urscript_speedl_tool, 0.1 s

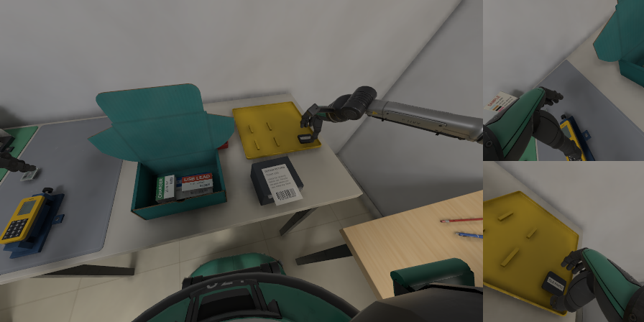R 263 429 448, -1 100 0, -15 0 99, 63, tips 15 8 124, 21 86 125, 4 87 125, -13 84 122, -27 85 109. L -483 323 147, 0 100 0, 16 0 -99, 96, tips 15 12 123, 21 -106 124, 4 -106 125, -13 -107 122, -28 -104 102. Base. Head -9 47. Camera 474, 2 81 58, 100 -2 0

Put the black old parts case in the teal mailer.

speedl(in_tool([0.009, 0.003, 0.025, 0.00, 0.00, 0.00]), a=5) # right
rq_move(103) # right
set_thumb([0.000, -0.022, 0.001]) # right
set_index([0.000, 0.017, 0.001]) # right
set_middle([0.000, 0.036, 0.000]) # right
set_ring([0.000, 0.000, 0.000]) # right
set_little([0.000, 0.000, 0.000]) # right
speedl(in_tool([0.000, 0.000, 0.000, 0.00, 0.00, 0.00]), a=5) # left
rq_move(0) # left
set_thumb([0.000, 0.000, 0.000]) # left
set_index([0.000, 0.000, 0.000]) # left
set_middle([0.000, 0.000, 0.000]) # left
set_ring([0.000, 0.000, 0.000]) # left
set_little([0.000, 0.000, 0.000]) # left
set_base([0.000, 0.000, 0.00])
set_head([0.00, 0.00])
